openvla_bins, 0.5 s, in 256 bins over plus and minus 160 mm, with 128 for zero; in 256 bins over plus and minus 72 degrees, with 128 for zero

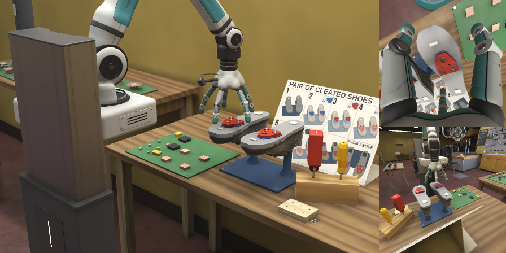R 129 -48 1784, 1 94 35, 52 -30 80, 158, tips 0 -90 147, 86 -28 146, 52 72 147, -52 72 147, -86 -28 146. Base. Camera 809, -2 -94 -35

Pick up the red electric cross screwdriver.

144 119 114 128 133 128 232 128 140 128 121 131 128 124 122 128 133 121 128 136 130 128 128 128 128
